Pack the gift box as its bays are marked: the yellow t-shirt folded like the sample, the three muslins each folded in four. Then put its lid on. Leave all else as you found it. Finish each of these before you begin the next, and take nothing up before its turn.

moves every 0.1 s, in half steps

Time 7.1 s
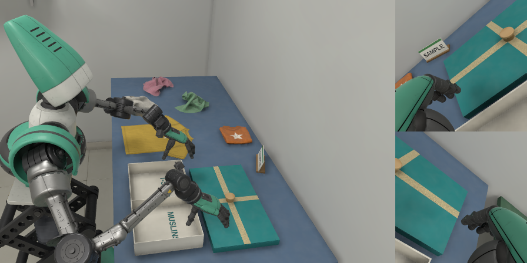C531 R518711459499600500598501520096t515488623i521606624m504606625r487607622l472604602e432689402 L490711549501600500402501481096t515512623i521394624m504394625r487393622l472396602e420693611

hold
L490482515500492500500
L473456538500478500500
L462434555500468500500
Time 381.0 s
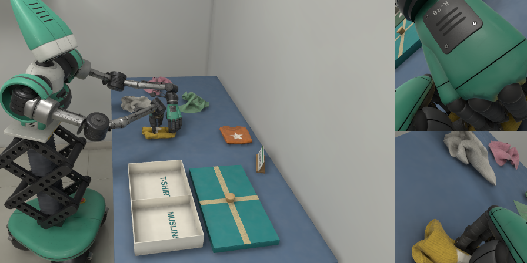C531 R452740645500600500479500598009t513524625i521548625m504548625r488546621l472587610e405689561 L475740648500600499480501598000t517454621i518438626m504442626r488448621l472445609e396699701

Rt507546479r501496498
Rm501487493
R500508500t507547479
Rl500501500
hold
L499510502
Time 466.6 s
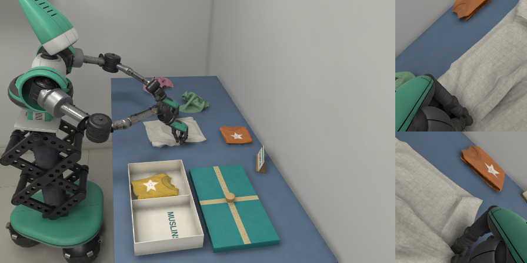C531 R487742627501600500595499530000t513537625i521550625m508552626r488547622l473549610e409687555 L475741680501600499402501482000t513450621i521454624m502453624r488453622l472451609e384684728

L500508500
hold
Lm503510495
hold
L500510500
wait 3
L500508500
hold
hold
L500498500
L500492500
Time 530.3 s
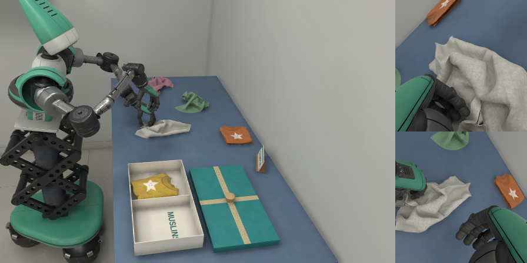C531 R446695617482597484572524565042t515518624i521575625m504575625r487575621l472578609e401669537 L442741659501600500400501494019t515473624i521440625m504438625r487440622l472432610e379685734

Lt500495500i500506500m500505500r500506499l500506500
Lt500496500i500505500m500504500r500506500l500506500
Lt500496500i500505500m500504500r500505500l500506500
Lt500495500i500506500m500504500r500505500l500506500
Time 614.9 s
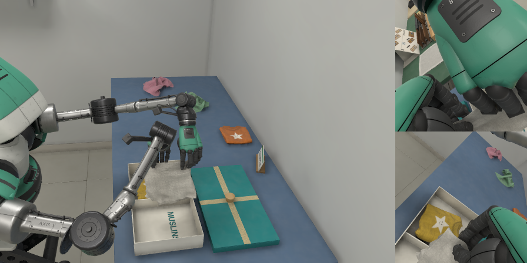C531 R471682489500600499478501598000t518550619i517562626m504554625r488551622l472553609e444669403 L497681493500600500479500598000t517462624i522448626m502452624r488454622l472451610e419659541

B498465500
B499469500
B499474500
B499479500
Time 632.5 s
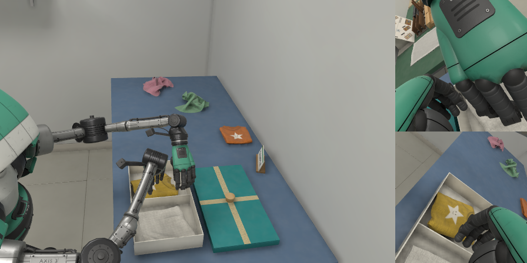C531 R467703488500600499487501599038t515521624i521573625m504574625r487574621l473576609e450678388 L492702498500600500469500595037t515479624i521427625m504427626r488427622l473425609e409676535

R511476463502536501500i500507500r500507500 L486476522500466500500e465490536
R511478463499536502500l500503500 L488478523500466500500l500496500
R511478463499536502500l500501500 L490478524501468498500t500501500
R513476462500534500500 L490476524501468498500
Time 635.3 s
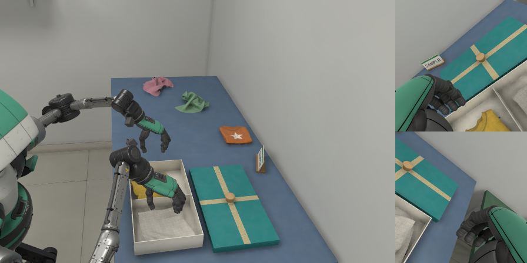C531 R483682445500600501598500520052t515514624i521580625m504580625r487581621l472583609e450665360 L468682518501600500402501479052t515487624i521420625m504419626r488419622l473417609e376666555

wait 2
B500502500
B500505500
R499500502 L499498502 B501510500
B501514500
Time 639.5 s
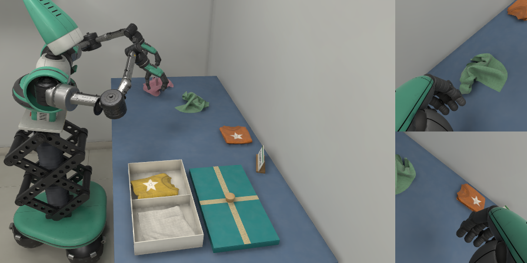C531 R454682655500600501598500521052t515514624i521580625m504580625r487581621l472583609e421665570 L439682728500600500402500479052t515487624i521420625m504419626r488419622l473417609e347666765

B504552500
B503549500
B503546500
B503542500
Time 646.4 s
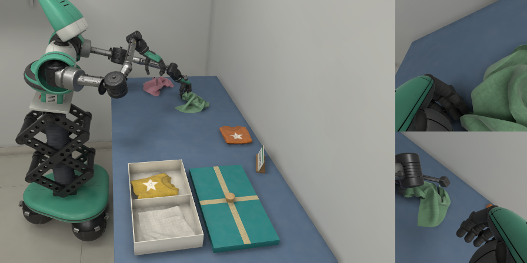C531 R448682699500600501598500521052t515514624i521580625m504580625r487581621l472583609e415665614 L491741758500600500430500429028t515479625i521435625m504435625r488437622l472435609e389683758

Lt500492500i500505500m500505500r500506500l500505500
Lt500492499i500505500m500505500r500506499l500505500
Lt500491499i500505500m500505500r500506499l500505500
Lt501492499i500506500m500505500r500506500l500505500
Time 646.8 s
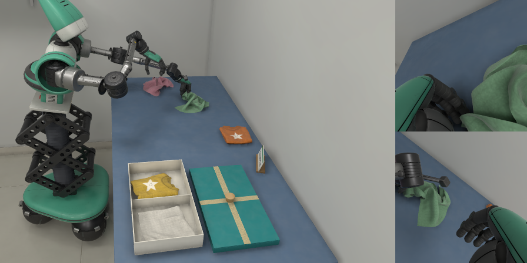C531 R448682699500600501598500521052t515514624i521580625m504580625r487581621l472583609e415665614 L491741758500600500430500429014t514471625i521441626m504442626r488445621l472442609e389683758

Lt501493500i500506500m500505500l500505500
Lt500494500i500506500m500506500r500505500l501505500
Lt500495500i500507500m500506500r500505500l501505500
Lt500494500i500507499m500506500r500505500l500505500
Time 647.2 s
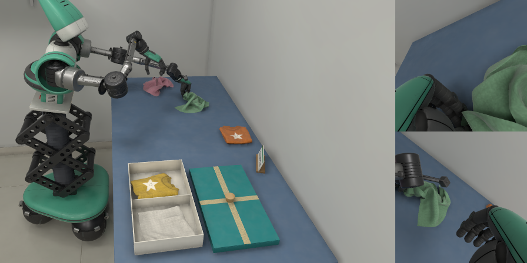C531 R448682699500600501598500521052t515514624i521580625m504580625r487581621l472583609e415665614 L491741758501600500430501429002t515466625i521448626m504449626r488451622l473448609e389683758

Lt500493499i500506498m500505499
Lt500492499l500502500
Lt500491499i500503499m500503499
Lt501488496i499504498m500503498
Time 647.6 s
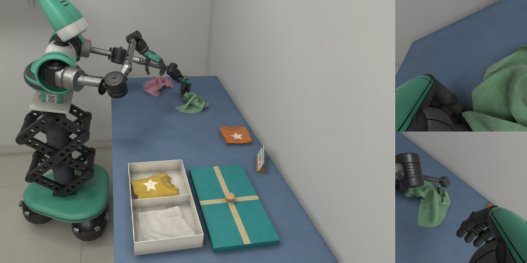C531 R448682699500600501598500521052t515514624i521580625m504580625r487581621l472583609e415665614 L491740758501600500430501429000t515464626i521450625m504451626r488453622l472451609e389683758

L501506503t503472489i498513495m501508496
Lt505459478i497522490m502513493
Lt507459476i498524488m501512494
Lt507462477
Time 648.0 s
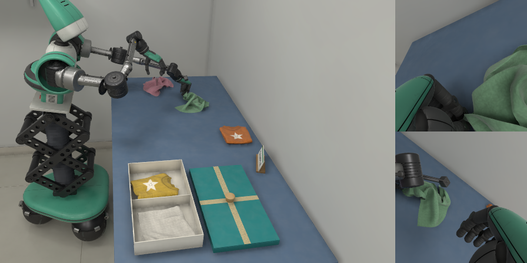C531 R448682699500600501598500521052t515514624i521580625m504580625r487581621l472583609e415665614 L491741759501600500430501429000t514456623i521450625m504456624r488453622l472451609e389683758

L498504499m502508495
L498506499i497524487
Li497525487m501509494
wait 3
Lm501508495
hold
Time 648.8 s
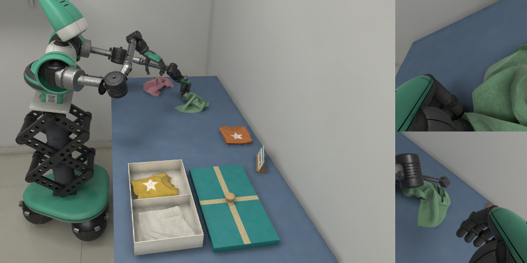C531 R448682699500600501598500521052t515514624i521580625m504580625r487581621l472583609e415665614 L491741759501600501430501429000t514455623i522449626m504456624r488453622l472451609e389683758

hold
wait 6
L500500500
L497494501
L496488503
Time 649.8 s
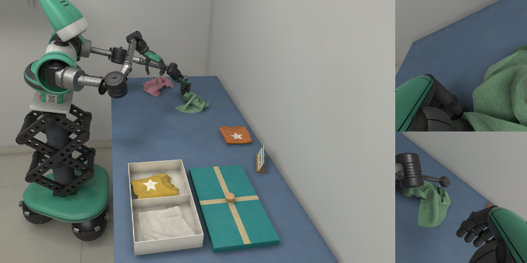C531 R448682699500600501598500521052t515514624i521580625m504580625r487581621l472583609e415665614 L491740759501600500430501429000t514455623i522449626m505456624r488453622l472451609e389683758

L494482503
L493476505499502502500
L488474505499504502500
L485474508500506500500
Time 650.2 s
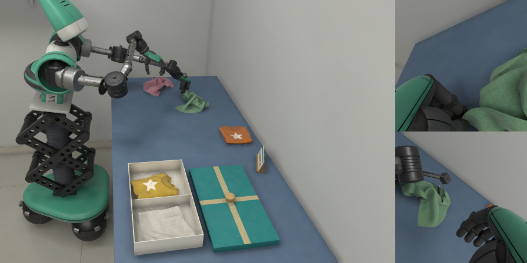C531 R448682699500600501598500521052t515514624i521580625m504580625r487581621l472583609e415665614 L489736759500600500429500430000t514454623i522449626m505456624r488453622l472451609e388682762

L484476509500508500500
L484476509500510500500
L483474507500510500500
L483476507500508500500
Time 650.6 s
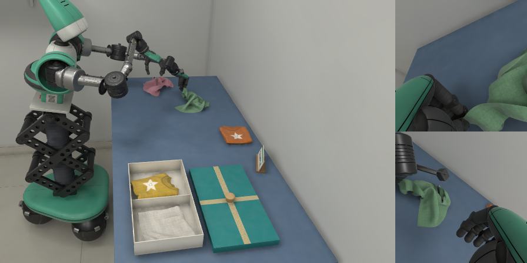C531 R448682699500600501598500521052t515514624i521580625m504580625r487581621l472583609e415665614 L486732761500600501425501434000t514454623i522449626m505456624r488453622l472451609e385682770

L488484505
hold
L500500500499500502500
hold
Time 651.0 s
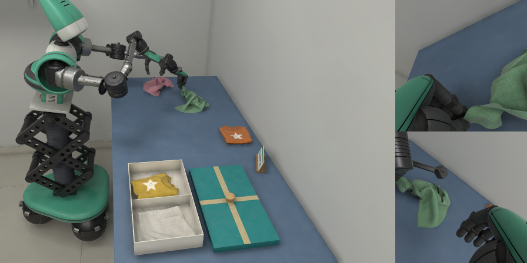C531 R448682699500600501598500521052t515514624i521580625m504580625r487581621l472583609e415665614 L484729762500600500424500436000t514454622i522449626m505456624r488453622l472451609e384682773

hold
Lt506466479
hold
R502502501t500502500i500498500m500498500r500498500l500498500 L497498501500502500500
R516520508t501505500 L491492504500512500500
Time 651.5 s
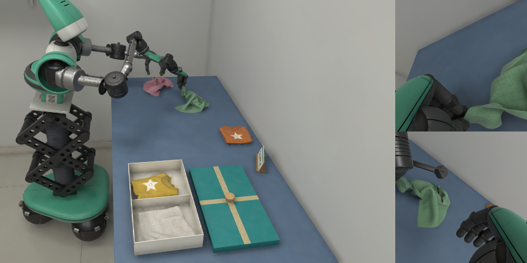C531 R448683700500600501598500521050t515514624i521579625m504580625r487580621l472582609e415665614 L484729762500600500423500436000t514454622i522449626m505456624r488453622l472451609e384682773

R532542517500502500500t500502500 L483486511500522500500
R541554524 L478482516500526500500
R543556525500502500500 L478480516500528500500
R544554523500502500500t500499500 L479480514498528499500
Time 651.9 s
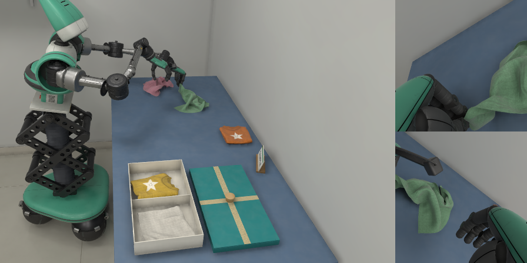C531 R457693704499600500598501519047t515516624i521578625m504579625r487579621l472581609e416669618 L480726765500600501412500452000t514454622i522449626m505456624r488453622l472451609e379682781

R542556523 L479480514498530499500e469492540
R542554523498502499500 L476482515500528500500e470490539
R542554523 L476480515500528500500
R540556523500504500500 L480486512500528500500
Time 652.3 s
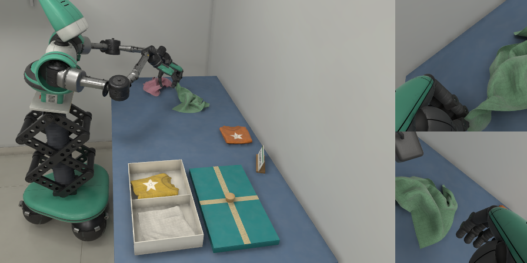C531 R465705709499600499598501518048t515516624i521578625m504579625r487579621l472581609e416673623 L476722767500600501405501470000t514454622i522449626m505456624r488453622l472451609e373681788

R536556526501506498500 L483488511500528500500
R534558525501506498500e499514531 L482490508499528502500
R534558525501504498500 L482490508497530501500
R534558525501504498500 L482490508498530499500
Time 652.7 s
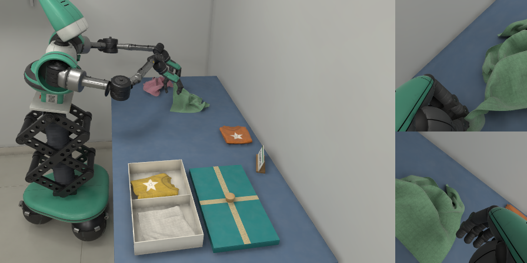C531 R473716714499600500599501515048t515516624i521578625m504579625r487579621l472581609e416676630 L472720769500600500400500490000t514454622i522449626m505456624r488453622l472451609e368680793

R534558525500506500500 L482490508500528500500
R534558525500506500500 L482490508500528500500
R533552524501504498500 L485490508500526500500
R519536515501502498500 L489494508500518500500
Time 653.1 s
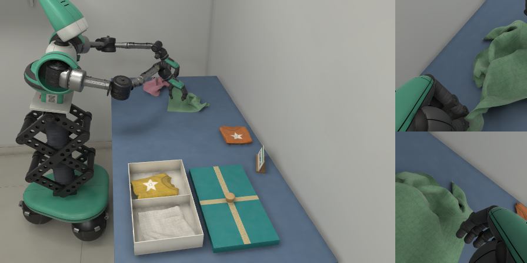C531 R479728719499600500599501512048t515516624i521578625m504579625r487579621l472581609e415680639 L469718771501600501400501509000t514454622i522449626m505456624r488453622l472451609e364680796

L495496502
hold
hold
R500498500
hold
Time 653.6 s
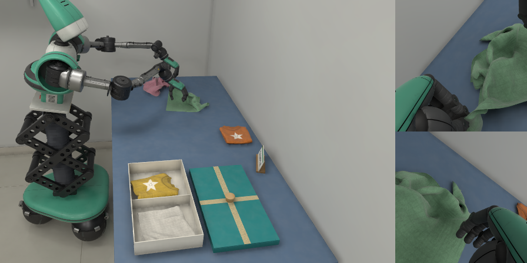C531 R480728719499600500599501511048t515516624i521578625m504579625r487579621l472581609e414681640 L469718771501600500401501510000t514454622i522449626m505456624r488453622l472451609e364680797

L499500502
hold
hold
L498500499
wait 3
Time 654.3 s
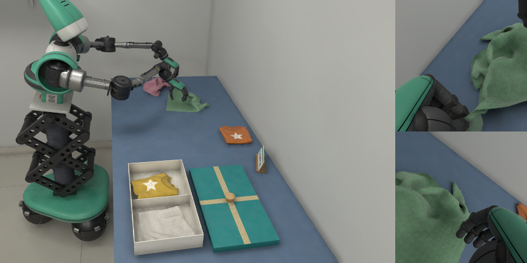C531 R480728719499600500599501511048t515516624i521578625m504579625r487579621l472581609e414681641 L469718771501600500401500510000t514454622i522449626m505456624r488453622l472451609e363680797

R485506494500488500500
R473512488500474500500
R464516483500466500500
R464516483500466500500e501508444
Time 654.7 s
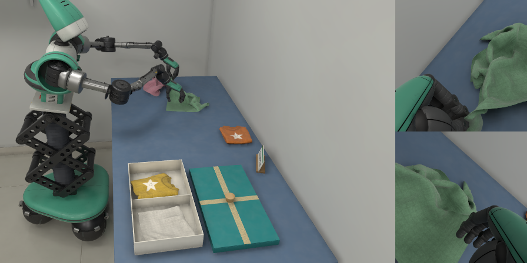C531 R474731717500600500596501528048t515516624i521578625m504579625r487579621l472581609e414683633 L469718771501600500401500510000t514454622i522449626m505456624r488453622l472451609e363680797

R463516485500466500500
R466514487500468500500
R478510490500478500500
hold
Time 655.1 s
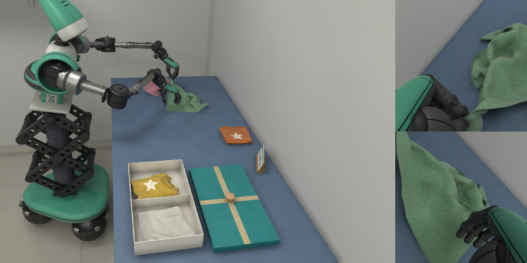C531 R469733714500600500589500546048t515516624i521578625m504579625r487579621l472581609e414684624 L468718771501600500401500510000t514454622i522449626m505456624r488453622l472451609e363680797

hold
R500498500
hold
R502506501
R503520504499500502500
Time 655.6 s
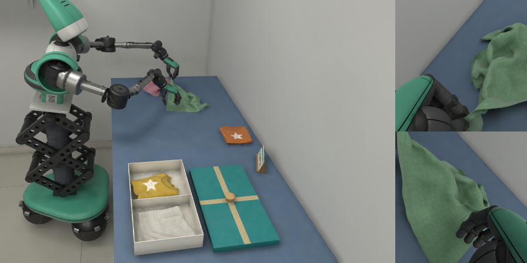C531 R469734715500600500589500545048t515516624i521578625m504579625r487579621l472581609e414684624 L468718771501600500401501510000t514454622i522449626m505456624r488453622l472451609e363680797

R503532506
R502536508
R502530505502500501500
hold
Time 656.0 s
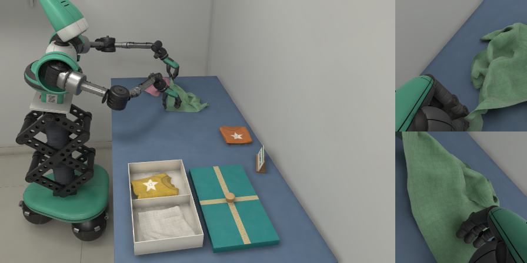C531 R470741716498600500589502546048t515516624i521578625m504579625r487579621l472581609e413687627 L469719771500600500401500510000t514454622i522449626m505456624r488453622l472451609e363680797

hold
R500498500
hold
R500500500
R500502500
R500506500
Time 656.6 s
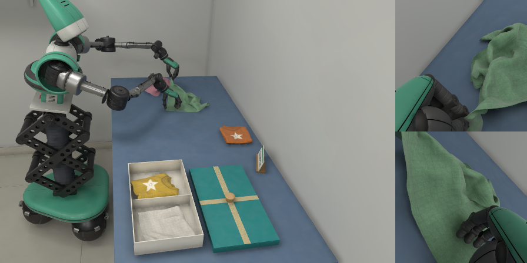C531 R470741716498600500589501546048t515516624i521578625m504579625r487579621l472581609e413688627 L469718771501600500401500510000t514454622i522449626m505456624r488453622l472451609e363680797

R498508499
R498508499
R498508499
R500508500
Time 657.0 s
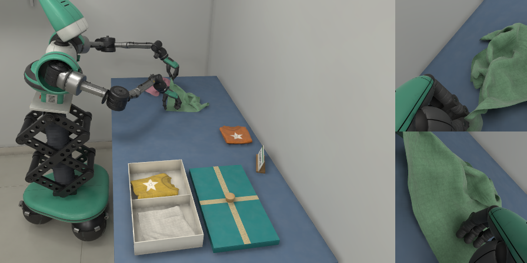C531 R470742716499600500589501546048t515516624i521578625m504578625r487579621l472581609e413688627 L468718771501600500401500510000t514454622i522449626m505456624r488453622l472451609e363680797

R500510500
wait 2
R498508499i500501500
hold
R498508499500500500500
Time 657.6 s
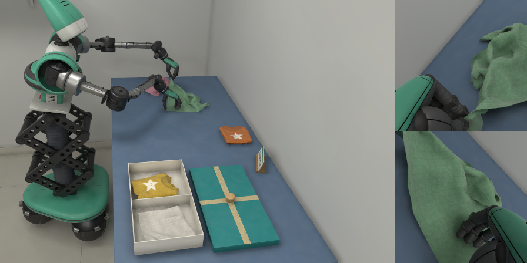C531 R470742716499600500589501546047t515515624i521578625m504578625r487579621l472581609e413688627 L468718771501600500401501510000t514454622i522449626m505456624r488453622l472451609e363680797

Rm500501501
hold
hold
Rt500505500i500495500m500496500r500495500l500494500
hold
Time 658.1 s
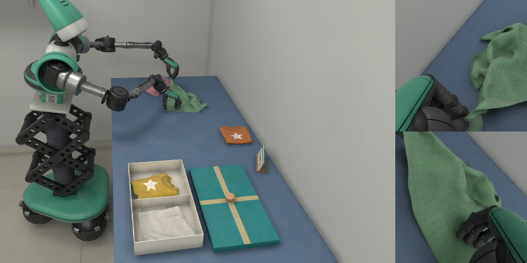C531 R470742716500600500589500546045t515516624i521576625m504576625r487576621l472578609e413688627 L468718771501600500401501510000t514454622i522449626m505456624r488453622l472451609e363680797

Rm500496500r500495500l500494500
Ri500496500m500496500r500495500l500494500
Rt501505500i500496500m500496500r500495500l500495500
Ri500496500m500496500r500495500l500495500
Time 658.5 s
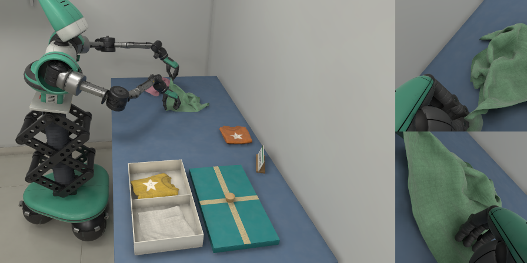C531 R469742716499600500589501546038t515518624i521571625m504571625r487570621l472571609e413688627 L468718771501600500401501510000t514454622i522449626m505456624r488453622l472451609e363680797

Rt500505500i500496500m500496500r500495500l500495500
Rt500506500i500496500m500496500r500495500l500495500
Ri500496501m500496501r500495500l500495500
Rt500506500i500496501m500496501r500495500l500495500
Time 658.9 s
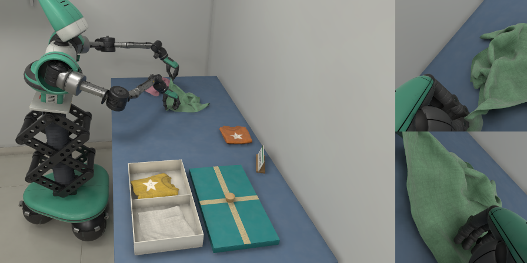C531 R469742716499600501589501546030t515522625i521567626m504567625r487564621l472565609e413688627 L468718771501600500401501510000t514454622i522449626m505456624r488453622l472451609e363680797

Rt501507500i500495500m500496500r500495500l500495500
Rt500506500i500493500m500495500r500495500l500495500
Rt500506500i500493500m500495500r500495500l500495500
Rt500507500i500494500m500495500r500495500l500495500
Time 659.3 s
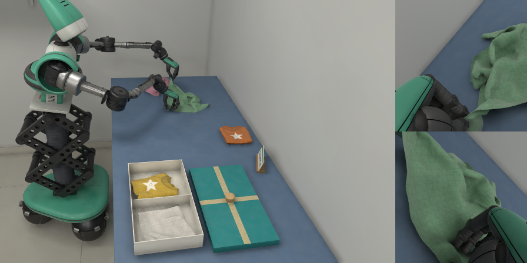C531 R469742716499600501589500546018t515527625i521560626m504561625r487558622l472558609e413688627 L468718771501600500401501510000t514454622i522449626m505456624r488453622l472451609e363680797

Rt500507500i500493500m500495500r500495500l501495500
R501508498t500508500i500493500m500495500r500495500l501495500
Rt500509499i500493499m500495500r500495500l500495500
Rt500510499i500492499m500495500r500495500l500495500
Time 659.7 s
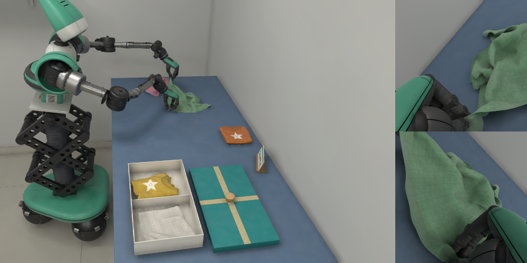C531 R469742716499600500589501546006t515532625i521552626m504555626r487552622l472552609e413688627 L468718771501600500401501510000t514454622i522449626m505456624r488453622l472451609e363680797

Rt500510499m500494500r500495500l500496500
Rt500509499i500496499m500494500r500496500
Rt500509499m500494499
Ri499499500m500498499
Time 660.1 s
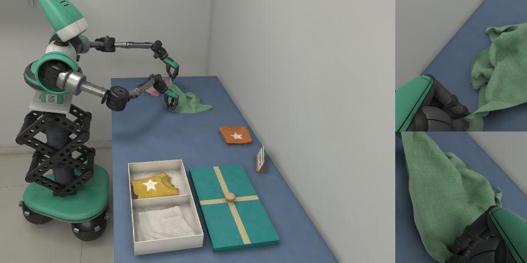C531 R469742716499600501589501546000t515536626i522550625m504550626r487547622l472549609e413688627 L468718771501600500401501510000t514454622i522449626m505456624r488453622l472451609e363680797

Rt502522492i498491496m501495497
Rt504537483i498482492m501490495
R501508498t506546474i497476488m502486493
hold
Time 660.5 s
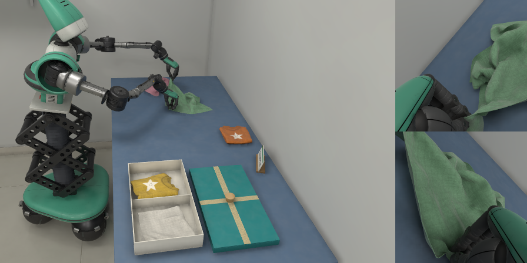C531 R469742716499600500589501546000t515539625i521551626m502548625r487547622l472549609e413688627 L468718771501600500401501510000t514454622i522449626m505456624r488453622l472451609e363680797

R501508498i498475487
Rt506544475
hold
hold
R500510500
hold
hold
R501508498
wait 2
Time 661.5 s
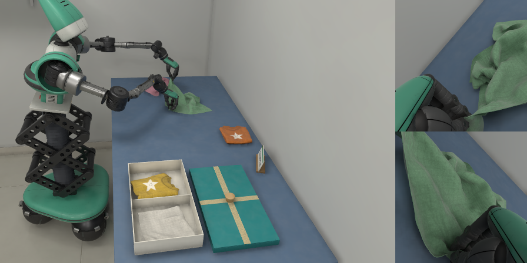C531 R470742716499600500589500546000t515541625i522552626m502548625r487547622l472549609e413688626 L468718771501600500401501510000t514454622i522449626m505456624r488453622l472451609e363680797

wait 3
R500510500
hold
hold
R505482491499500497500 L504488497
R508456484500500496500 L506474494500500496500
R513434480501500494500i496473486 L505464491501500494500
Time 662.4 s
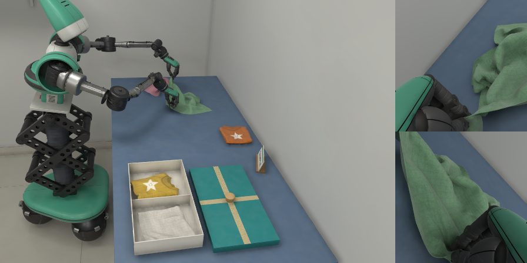C531 R471737714501600500589499546000t515543625i522553627m502547625r487547622l472549609e413687625 L469715770502600501401502510000t514454622i522449626m505456624r488453622l472451609e364680797

R511430479501500494500 L503464490501500494500
R510428481501500494500 L503464490501500494500
R510430481501500494500e504468480 L503466490501500494500
R510432481501500494500e504466480 L503466490501500494500
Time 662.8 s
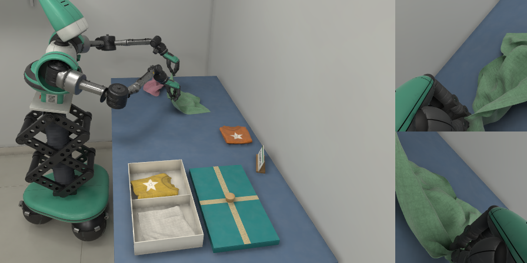C531 R473723710506600501589494546000t515543624i522553627m502547625r487547622l472549609e414682620 L470708768506600501401506510000t514454622i522449626m505456624r488453622l472451609e364678797

R513432480501500494500 L505466491501500494500
R519440476502500492500 L508466489501500494500
R526444473501500489500 L513462484500498491500
R529448470501500489500 L517460482501498489500e508486498
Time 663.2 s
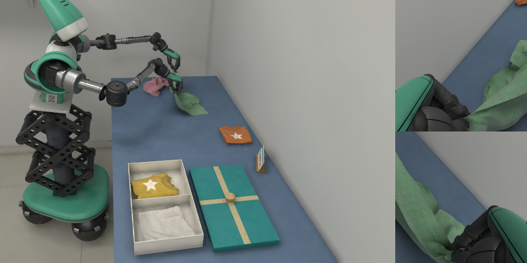C531 R478711705512599502588488546000t515543625i522553627m502547625r487547622l472549609e414677616 L472701766512599502401512509000t514454622i522449626m505456624r488453622l472451609e365676796

R531446471502500488500 L517460482502498488500
R530446473504500488500 L517460482502498488500
R531446471502500488500 L517460482502498488500
R531448471502500488500 L516460483502498488500
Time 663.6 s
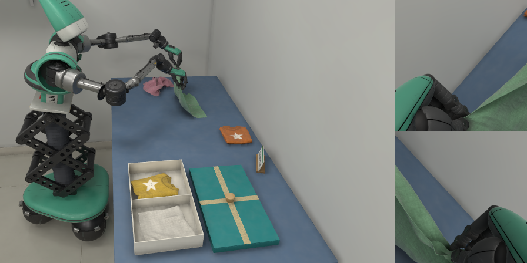C531 R484700700520598504587480546000t515543625i522553627m502547625r487547622l472549609e414674613 L476693762520598504402520508000t514454622i522449626m505456624r488453622l472451609e367674795

R531448471502500488500e498478483 L516462483502498488500
R531448471504500488500 L518460483502498488500
R531448471504500488500 L518462483502498488500
R529448470502500488500 L516462483502498488500
